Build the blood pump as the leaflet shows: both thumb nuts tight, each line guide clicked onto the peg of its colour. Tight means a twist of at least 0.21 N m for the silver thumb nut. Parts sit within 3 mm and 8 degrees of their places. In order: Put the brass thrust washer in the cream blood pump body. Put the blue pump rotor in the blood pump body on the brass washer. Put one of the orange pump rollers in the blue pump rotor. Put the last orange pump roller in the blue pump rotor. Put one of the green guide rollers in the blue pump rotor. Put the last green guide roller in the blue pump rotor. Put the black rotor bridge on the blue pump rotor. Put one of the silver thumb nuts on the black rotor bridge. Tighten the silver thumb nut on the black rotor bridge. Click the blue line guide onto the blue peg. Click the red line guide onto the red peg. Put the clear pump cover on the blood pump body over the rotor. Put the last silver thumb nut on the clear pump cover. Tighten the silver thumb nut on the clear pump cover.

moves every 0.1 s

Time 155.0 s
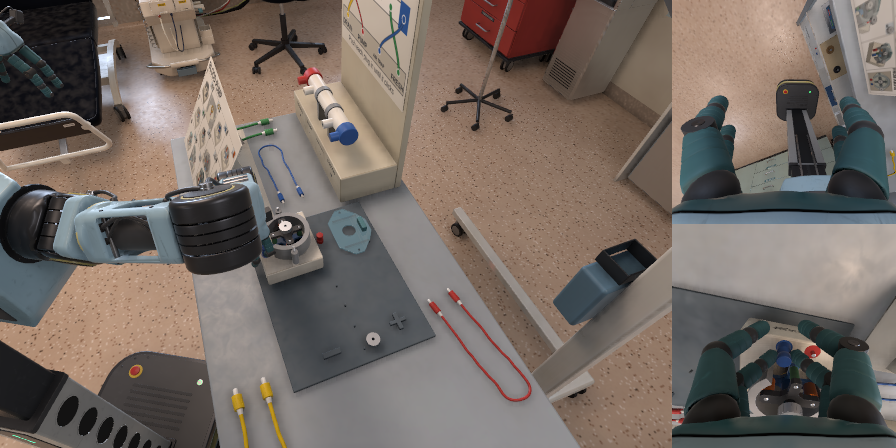C551 R451693379501600500444501583028t518478631i519522631m481514630r481485629e462594318 L324625445500600500599500484112t519566631i519434631m481434631r481566631e260602418

hold
R499502499
hold
hold
R499501499
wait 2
Rm500507500r500493500
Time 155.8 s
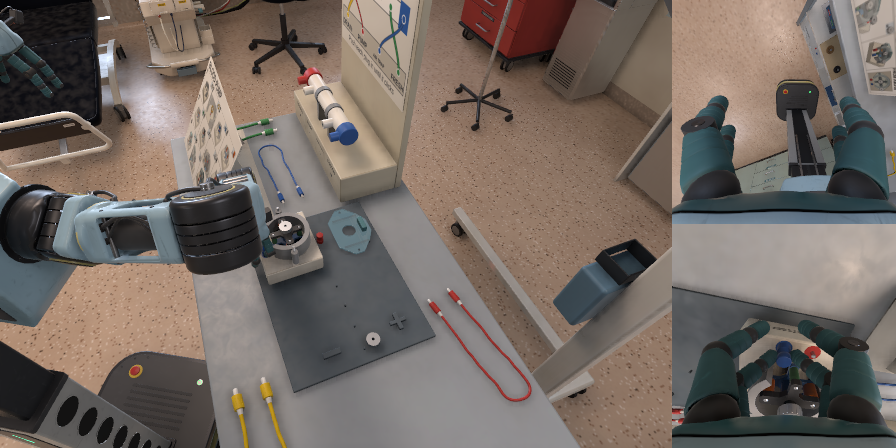C551 R451694379501600500444501583028t518478631i519522631m481514629r481486629e462594318 L324625445500600500599500484112t519566631i519434631m481434631r481566631e260602418

Rm500507499r500494499
Rm500506499
Rm500504500r500496500
Rm500500501r500500501
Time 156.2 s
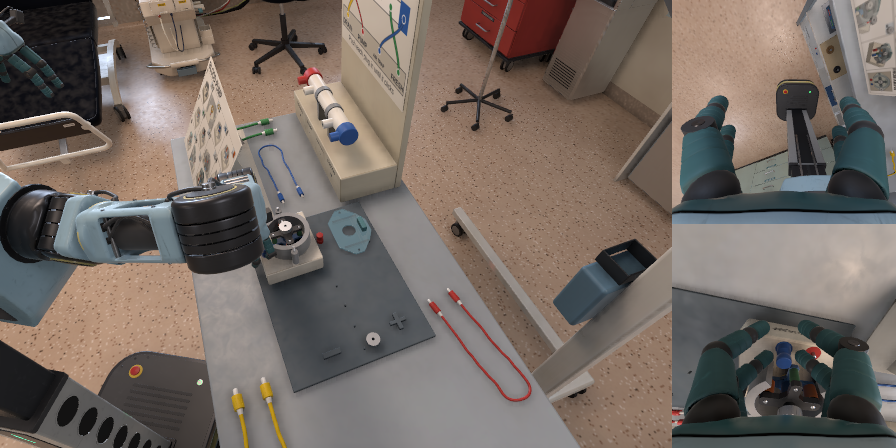C551 R451694379501600500444501583028t518478631i519522631m481521629r481479629e462594318 L324625445500600500599500484112t519566631i519434631m481434631r481566631e260602418

Rm500498502r500501502
Rr500502502
hold
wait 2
R499491499t500501500i500499500m500501500
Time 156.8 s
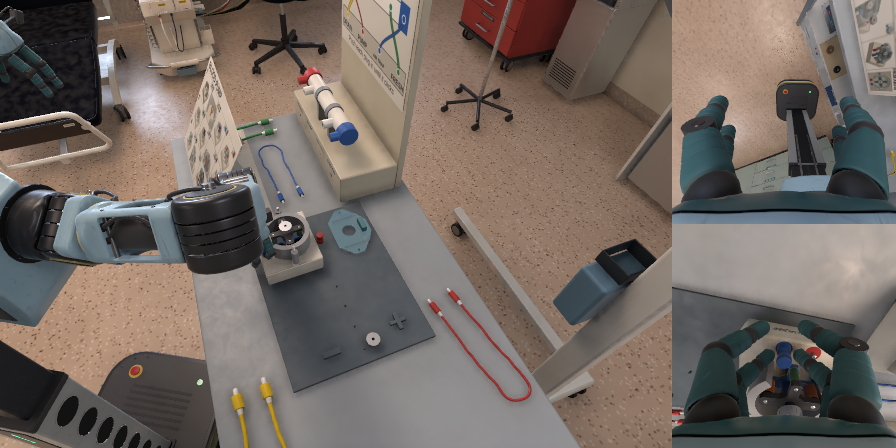C551 R451694379501600500444501583028t518478631i519522631m481519631r481481631e462594318 L324625445500600500599500484112t519566631i519434631m481434631r481566631e260602418

R499482499t500504499i500494499m500496499r500505499
R499468500500499500500t500503500i500497500m500501500r500499500
R500457501500497500500t500503499i500495499m500496499r500504499
R504444502499491500500t500500501i500500501m500502501r500497501
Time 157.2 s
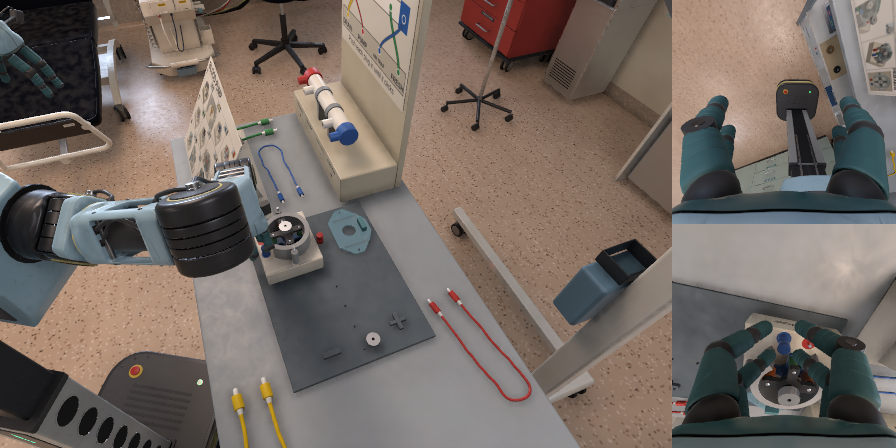C551 R451686379501600500443501582022t518481631i519519631m481518630r481483631e459590315 L324625445500600500599500484112t519566631i519434631m481434631r481566631e260602418

R508435504499483501500
R512438507498472501500e493500485
R516448509497463501500i500501500
R519465511496457501500
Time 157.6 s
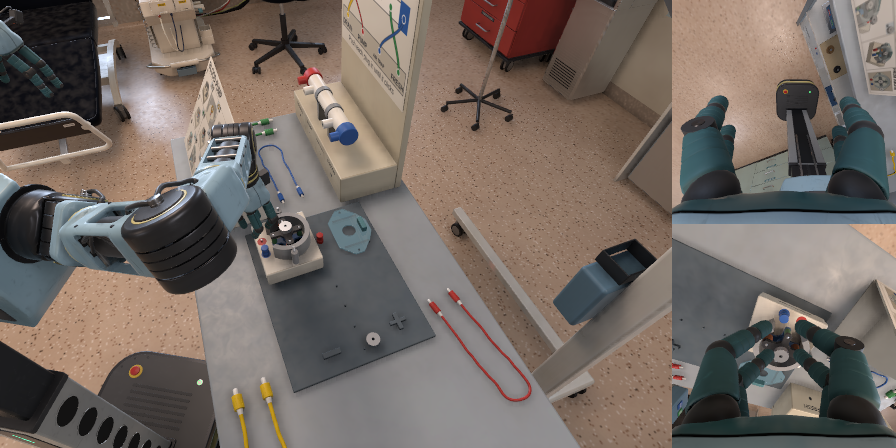C551 R455667381501600499425502566023t518480632i519519632m481519631r481481631e456588309 L324625445500600500599500484112t519566631i519434631m481434631r481566631e260602418

R520479512496455501500
R521490512496454501500
R521497512497454501500
R520502511497454500500
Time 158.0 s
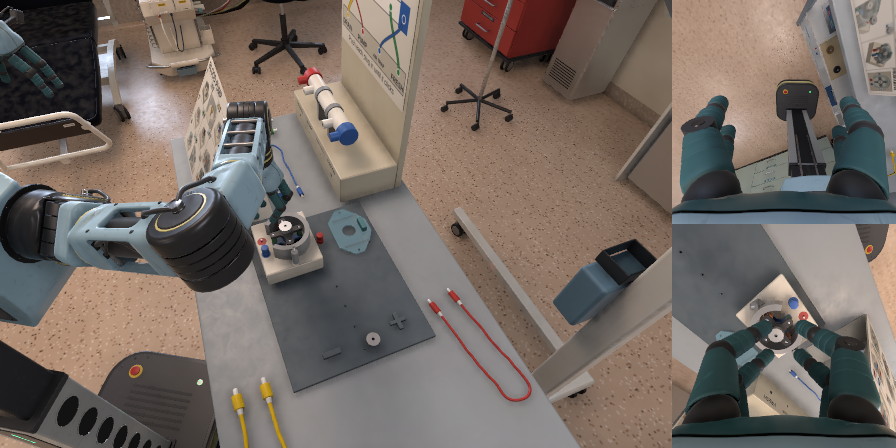C551 R462662385501600495402502521023t518480632i519519631m481519631r481480631e460593313 L324625445500600500599500484112t519566631i519434631m481434631r481566631e260602418

R520505511497454500500
R520507511497454499500
R520509512497454498500
R520511512498454498500
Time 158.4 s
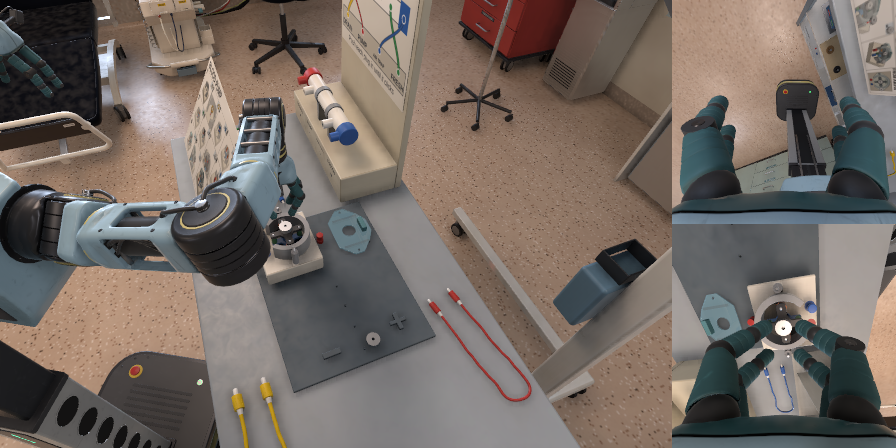C551 R468664389504600492404502471023t518480632i519519631m481519631r481480631e464598318 L324625445500600500599500484112t519566631i519434631m481434631r481566631e260602418

R520512512498454498500
R520514511498455497500
R520515511498455497500
R520517511498454496500
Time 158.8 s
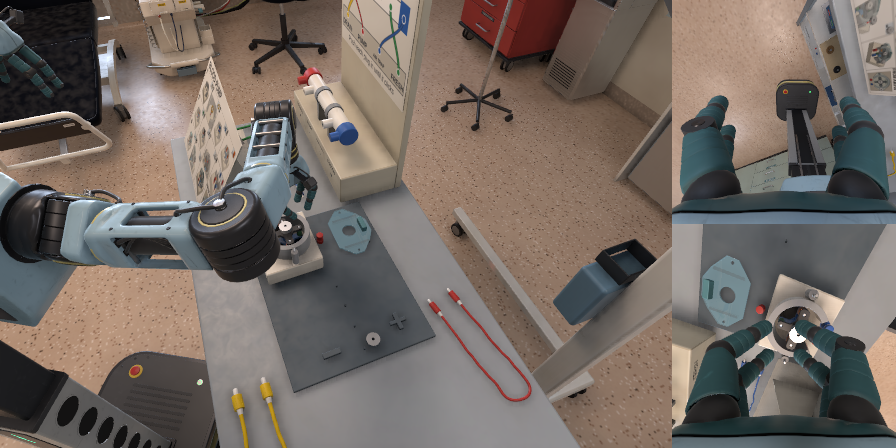C551 R475668393509599493430502428023t518480632i519520631m481519631r481480631e466602321 L324625445500600500599500484112t519566631i519434631m481434631r481566631e260602418

R520519511499454496500
R520521511499454496500
R520522511499454496500
R519523510500456496500
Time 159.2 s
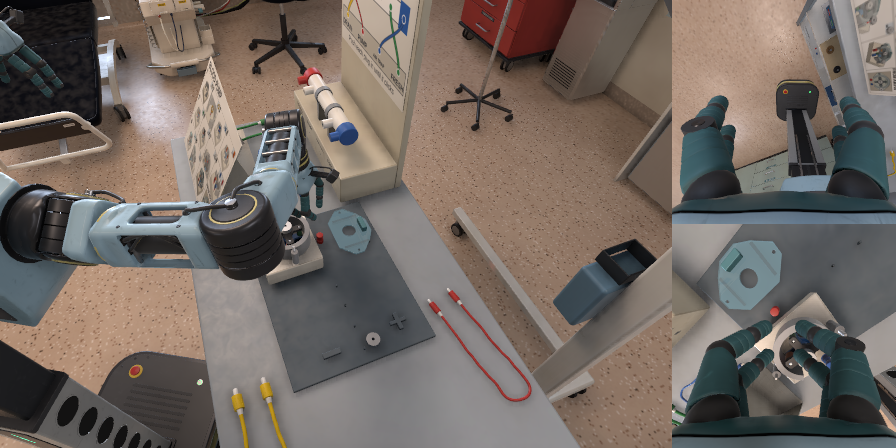C551 R482675397515599497474501403023t518480632i519520631m481519631r481480631e467605324 L324625445500600500599500484112t519566631i519434631m481434631r481566631e260602418

R518525510500458496500
R517529509500461496500
R515532508500465497500
R512534506500472497500
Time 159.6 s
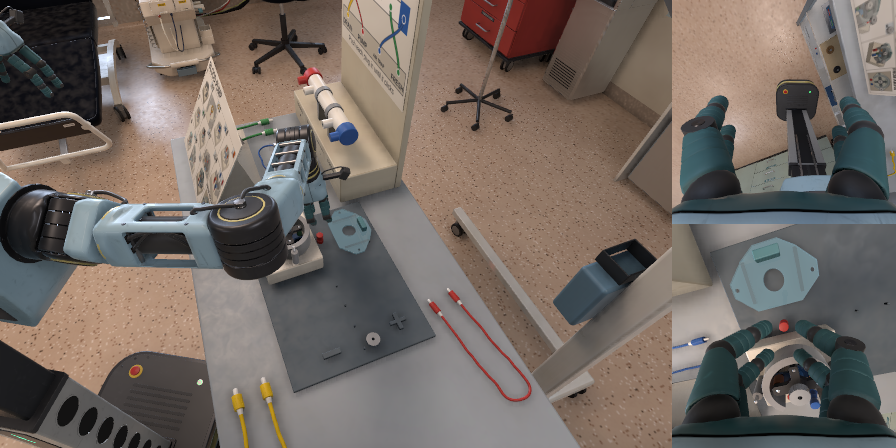C551 R488684401518598504518500402023t518480632i519520631m481519631r481480631e468608326 L324625445500600500599500484112t519566631i519434631m481434631r481566631e260602418

R508534504500480498500
R505530502501487498500
R502524501501493499500
R500515500
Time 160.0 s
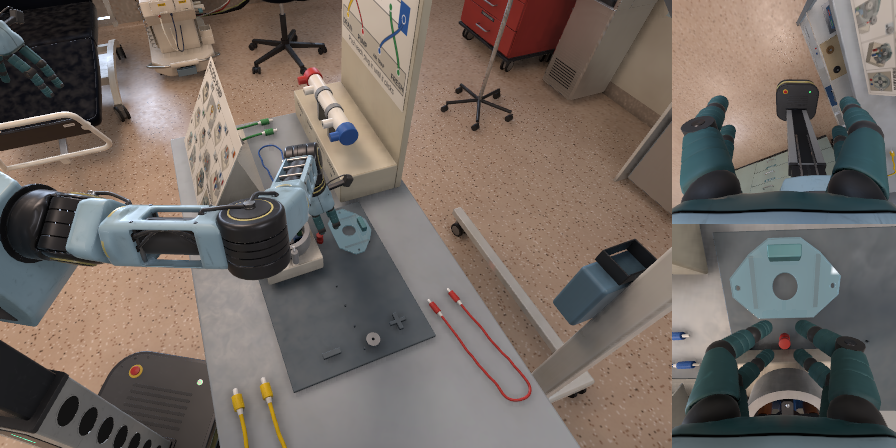C551 R491694402518598507536500407023t518480632i519520631m481519631r481480631e469612328 L324625445500600500599500484112t519566631i519434631m481434631r481566631e260602418

hold
R499502499
hold
hold
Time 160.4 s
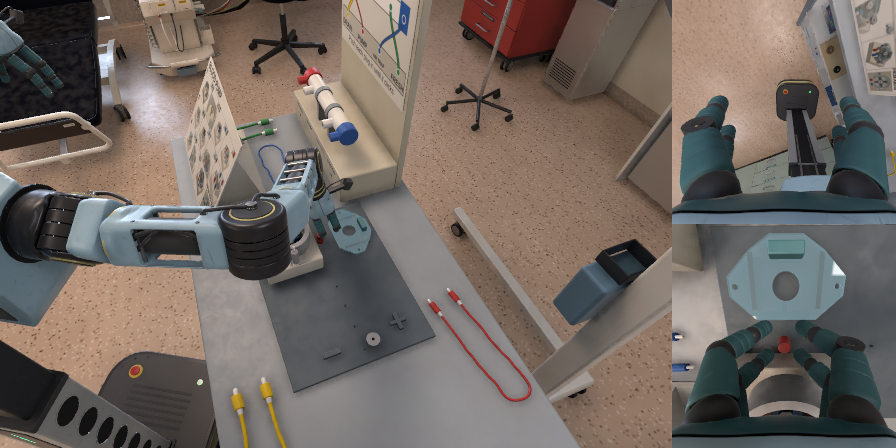C551 R491696402518598507537500407023t518480632i519520631m481519631r481480631e469613328 L324625445500600500599500484112t519566631i519434631m481434631r481566631e260602418

hold
R499505500t500497500i500503500m500504500r500497500
R499511500
R499516500m500503500
R499517499
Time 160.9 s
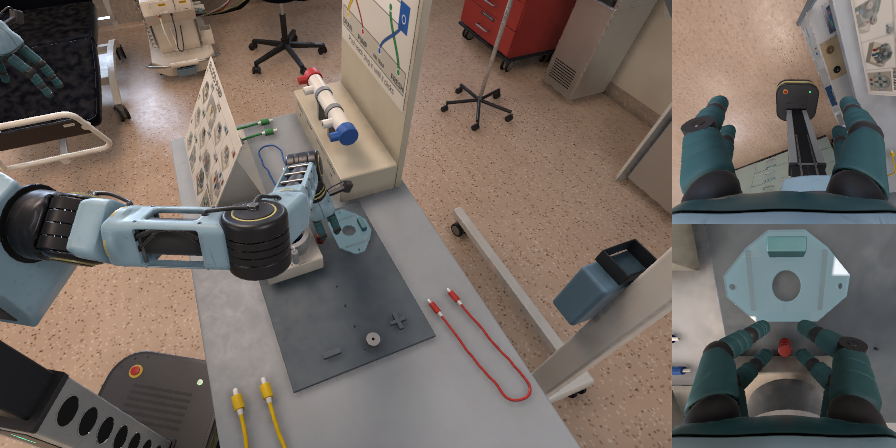C551 R491699402518598507537500407028t518478632i519522631m481522631r481478631e469614329 L324625445500600500599500484112t519566631i519434631m481434631r481566631e260602418

R499515499
R499511499
R499506499
hold
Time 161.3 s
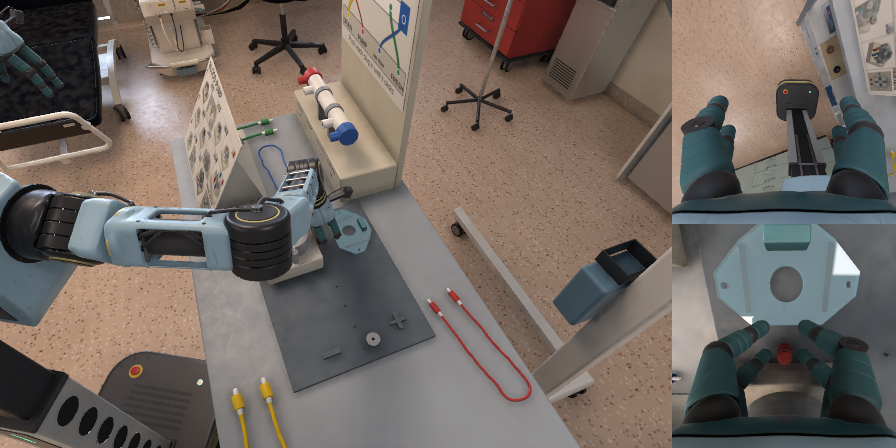C551 R491703402518598507537500407029t518477632i519522631m481522631r481478631e470617330 L324625445500600500599500484112t519566631i519434631m481434631r481566631e260602418

hold
hold
Rm500492500r500507500
R499499499t500500499m500487496r500513496
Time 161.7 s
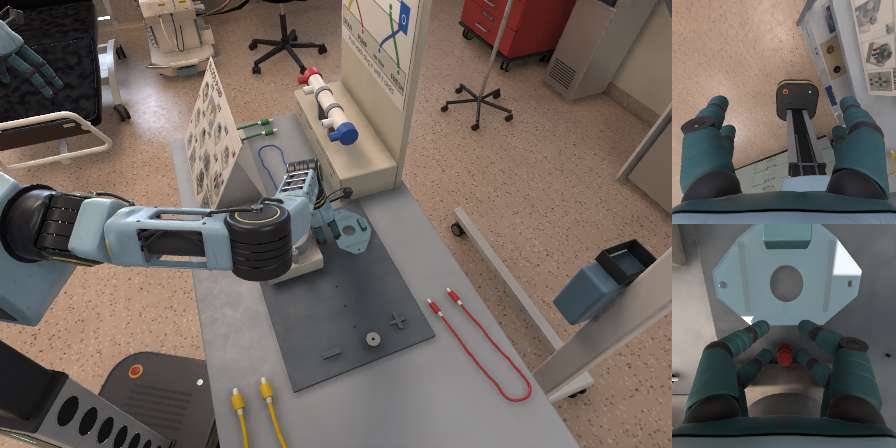C551 R491704402518598507537500407029t518477632i519522631m481519631r481480631e470617330 L324625445500600500599500484112t519566631i519434631m481434631r481566631e260602418

Rm500487496r500513496
Rm500487495r500513495
Rm500487495r500513495
hold
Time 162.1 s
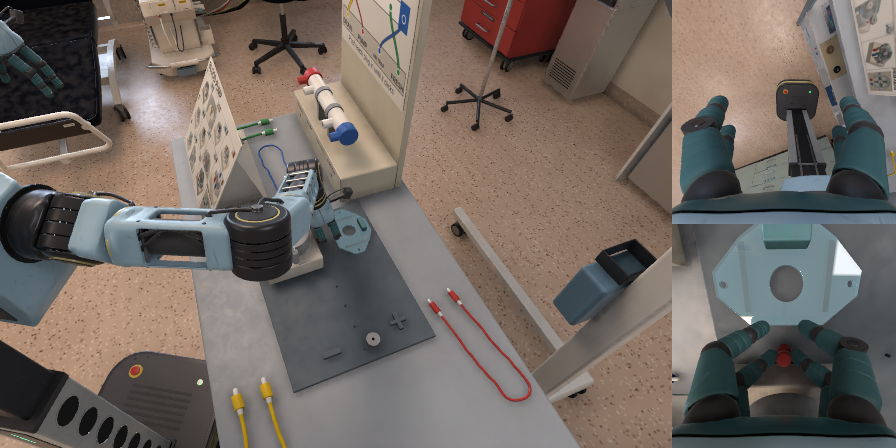C551 R491704402518598507537500407029t518478631i519522631m481514630r481485630e470617330 L324625445500600500599500484112t519566631i519434631m481434631r481566631e260602418

hold
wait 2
R499490499
R499480499
R499466499
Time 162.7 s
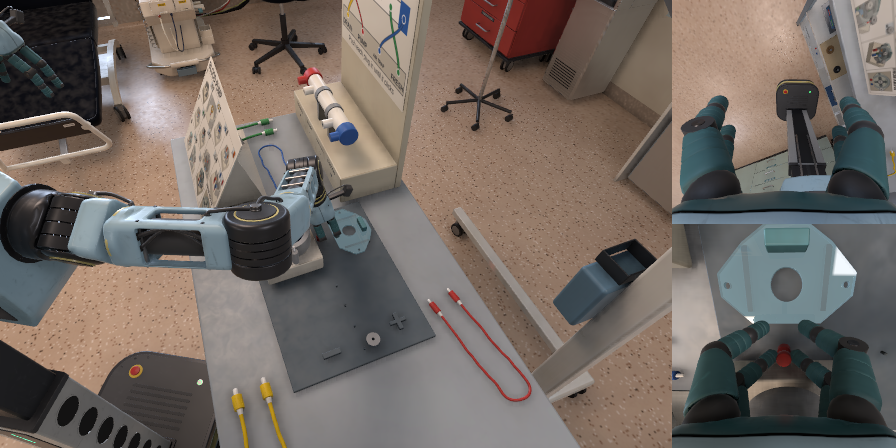C551 R491700402518598508537500407029t518478631i519522631m481514630r481485630e470615329 L324625445500600500599500484112t519566631i519434631m481434631r481566631e260602418

R498455499500502500500
R495442498500506500500e496482488
R493432497500512500500
R487430495500522500500
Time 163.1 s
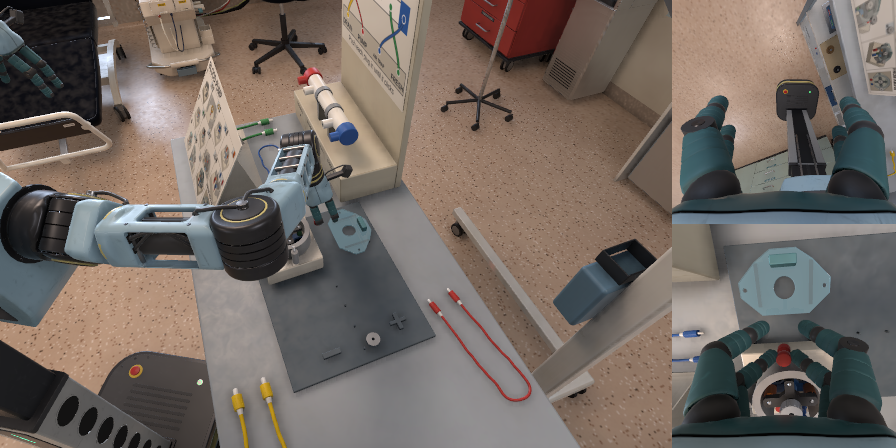C551 R490682402519598507530501404029t518477631i519522631m481514630r481485630e468609326 L324625445500600500599500484112t519566631i519434631m481434631r481566631e260602418

R482434494500532500500
R478448493499540501500
R476464493499544501500
R476481492499546501500
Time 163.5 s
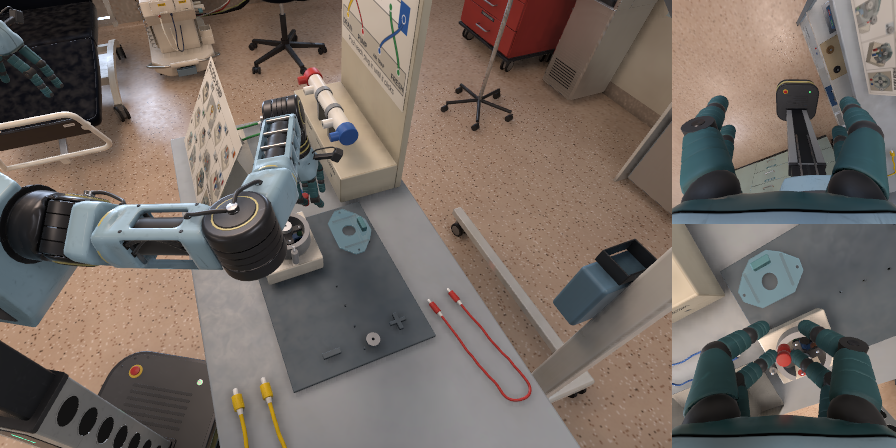C551 R483667400520598499488501401029t518477631i519523631m481514630r481485630e468606324 L324625445500600500599500484112t519566631i519434631m481434631r481566631e260602418

R476492492500547500500
R476499492500547500500
R475503492500547500500
R475505492500547501500
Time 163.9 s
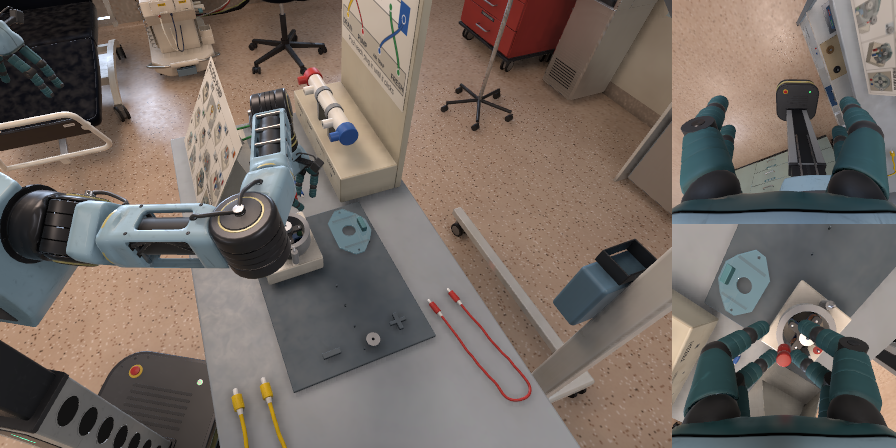C551 R476666398517598489440502420029t518477631i519523631m481514630r481485630e468609326 L324625445500600500599500484112t519566631i519434631m481434631r481566631e260602418

R475507492499546501500
R475507492499546501500
R476507492500546500500
R476508491500547500500
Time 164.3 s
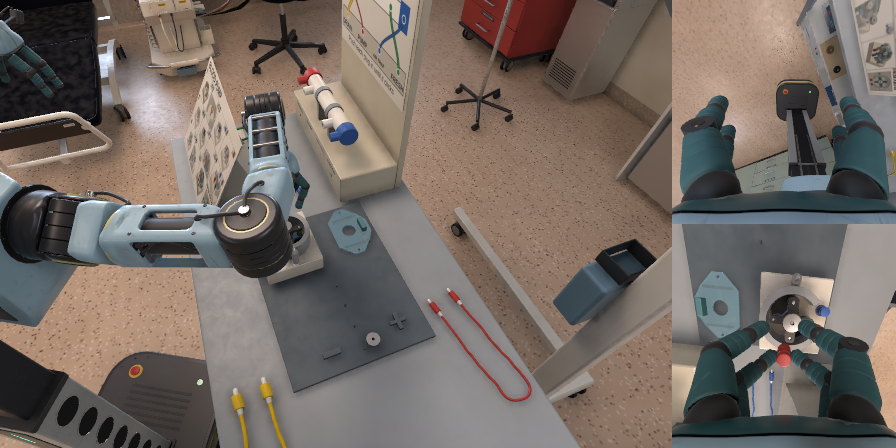C551 R468669395509598483409501459029t518477631i519523631m481514630r481485630e469611328 L324625445500600500599500484112t519566631i519434631m481434631r481566631e260602418

R476509491500547500500
R475510491500547501500
R475510491500546501500
R476511491500546500500
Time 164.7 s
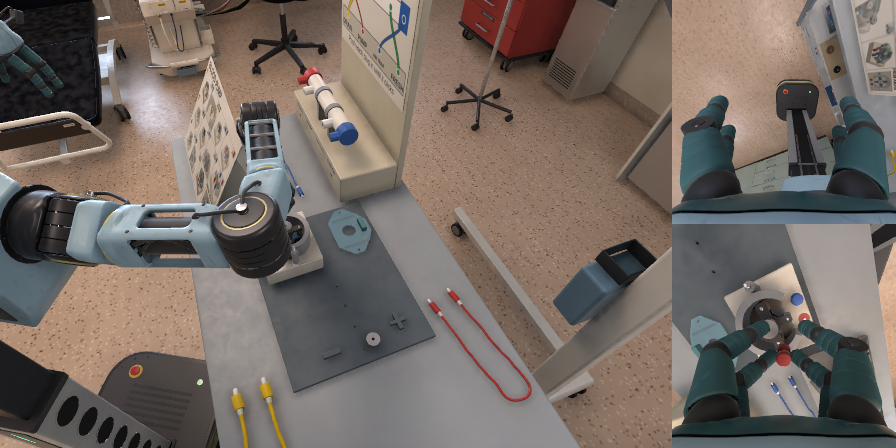C551 R460672393499598481400501510029t518477631i519523631m481514630r481485630e469610327 L324625445500600500599500484112t519566631i519434631m481434631r481566631e260602418

R476511491500546500500
R477512492500545500500e498493493
R478512492500543501500e498494492
R479514493500539501500e498494492
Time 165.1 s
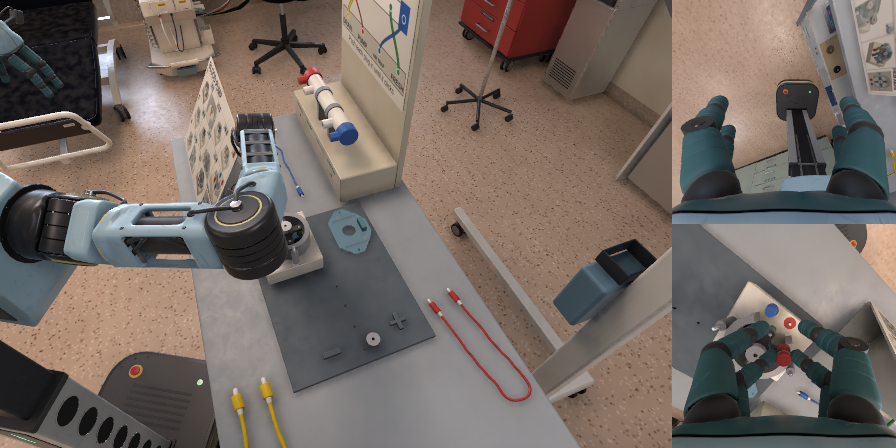C551 R453676390491598484417501556029t518477631i519523631m481514630r481485630e468607325 L324625445500600500599500484112t519566631i519434631m481434631r481566631e260602418

R482516493500535501500
R484519494500530500500
R487521495500524500500
R491522496501517500500
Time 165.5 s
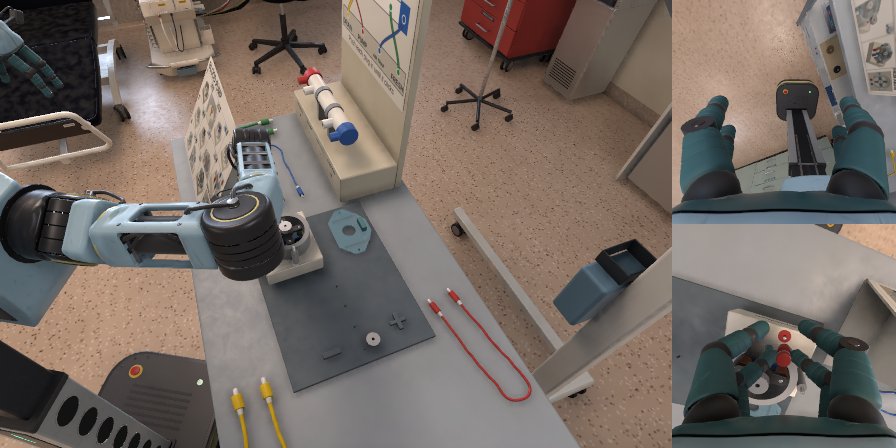C551 R448683389486598488439501579029t518477631i519523631m481514630r481485630e467605324 L324625445500600500599500484112t519566631i519434631m481434631r481566631e260602418

R494520497501510500500
R496514498
hold
hold
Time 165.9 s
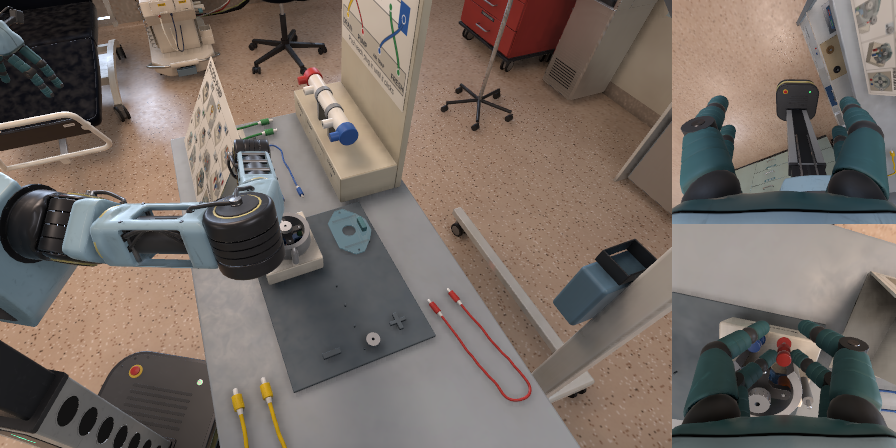C551 R447687389485598489444501583029t518477631i519523631m481514630r481485630e467606324 L324625445500600500599500484112t519566631i519434631m481434631r481566631e260602418

hold
R499499499500500500500
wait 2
R499500499500501500500
R500501499
R500504499
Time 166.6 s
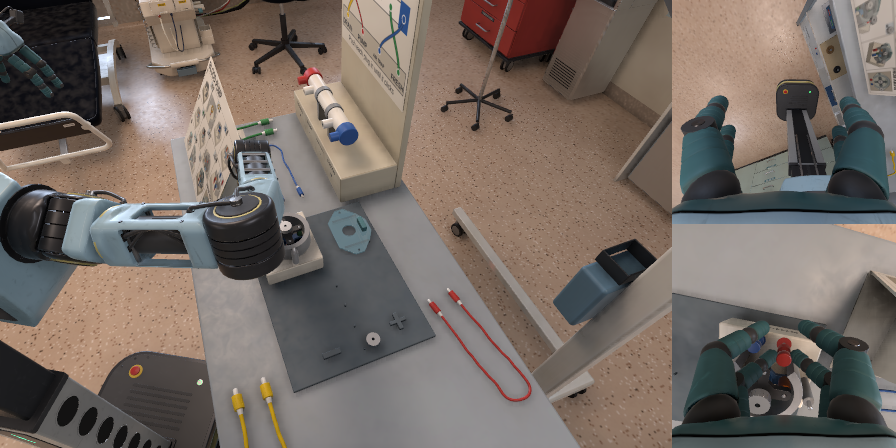C551 R448688389485598489445501583029t518477631i519523631m481514630r481485630e467606324 L324625445500600500599500484112t519566631i519434631m481434631r481566631e260602418

R499505499
R499506499
R499506499
R499507499
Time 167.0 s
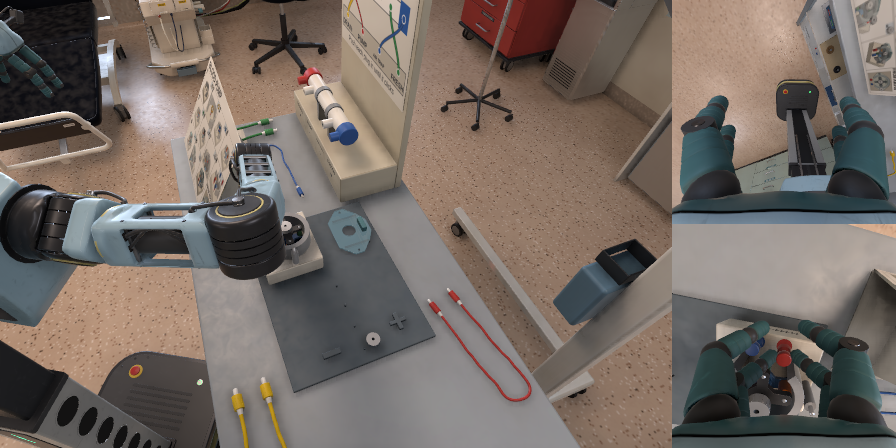C551 R448690389485598489445501583029t518477631i519523631m481514630r481485630e468606325 L324625445500600500599500484112t519566631i519434631m481434631r481566631e260602418

R499507499
R499507499
R499506499
hold
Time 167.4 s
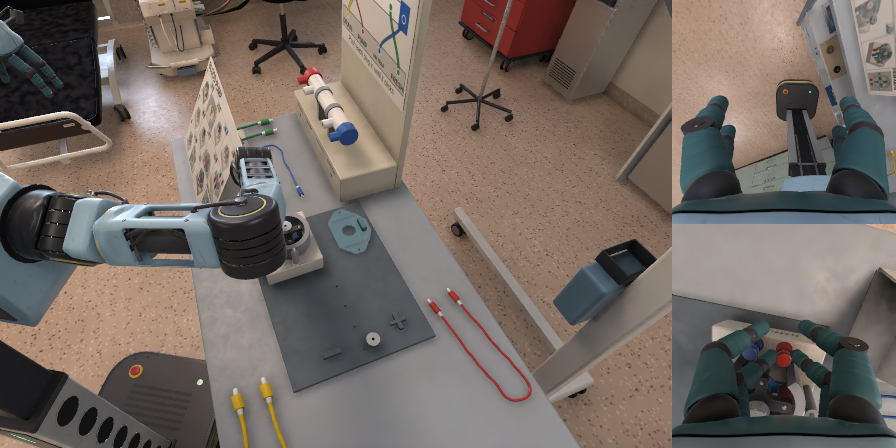C551 R448692389485598489445501583029t518477631i519523631m481514630r481485630e468608325 L324625445500600500599500484112t519566631i519434631m481434631r481566631e260602418

R499502499
hold
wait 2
Rm500507500r500495500
Rm500507499r500493500
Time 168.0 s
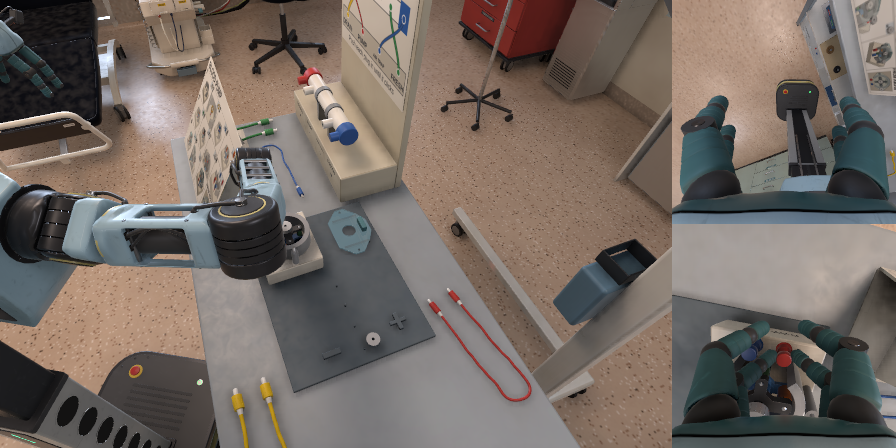C551 R448692389485598489445501583029t518477631i519523631m481516629r481484630e468608325 L324625445500600500599500484112t519566631i519434631m481434631r481566631e260602418

Rr500493500
Rm500504500
Rm500500501r500499501
Rm500498501r500501502
Rr500504502
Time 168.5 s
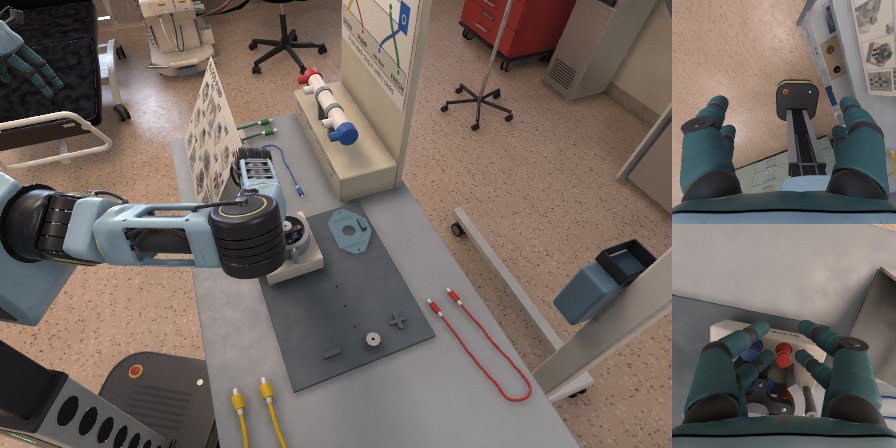C551 R448693389485598489445501583029t518477631i519523631m481520630r481481630e468608325 L324625445500600500599500484112t519566631i519434631m481434631r481566631e260602418

Rr500505501
hold
Rr500500499
Rm500500501r500498500
Rr500496499
Rr500498500
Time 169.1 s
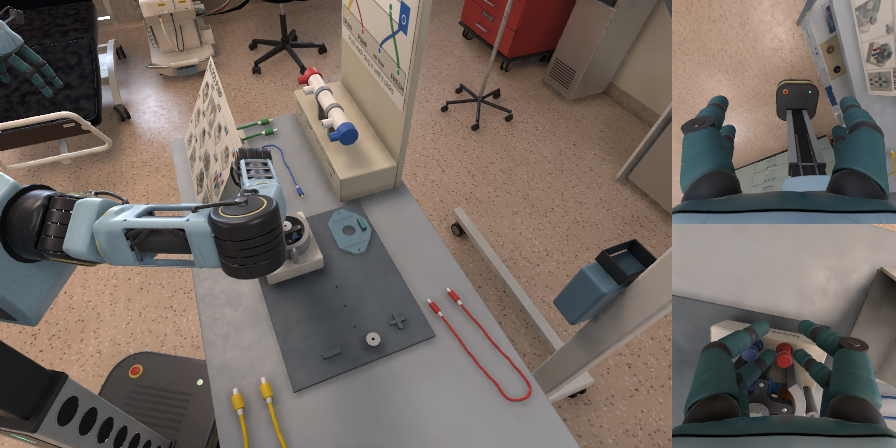C551 R448693389485598489445501583029t518477631i519523631m481519631r481482631e468608325 L324625445500600500599500484112t519566631i519434631m481434631r481566631e260602418

hold
R499498499t500503501i500497500m500501501r500499501
R499491499t500503500i500494499m500495499r500504499
R499482499t500508498i500487496m500488496r500511496
R501470500500499500500t500501500i500499500m500501500r500498500
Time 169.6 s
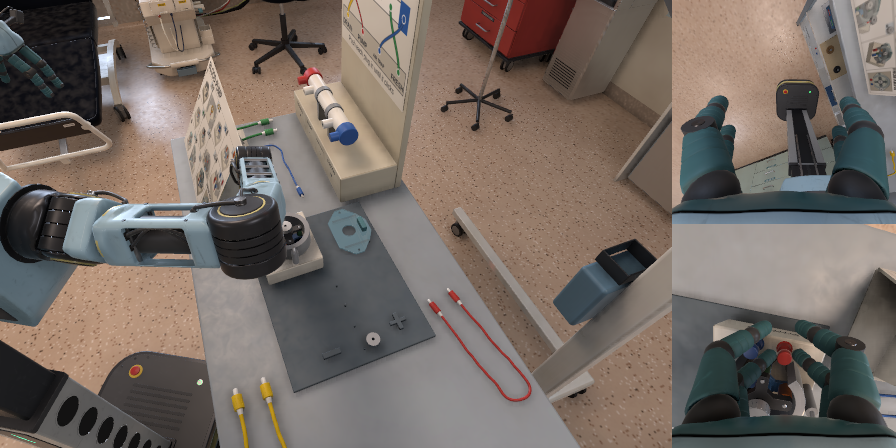C551 R448691389485598489445501583020t518481631i519517630m481516630r481485630e468607325 L324625445500600500599500484112t519566631i519434631m481434631r481566631e260602418

R506460502500496500500
R519454506501488499500
R534455511502479498500r500497501
R551467516504469498500
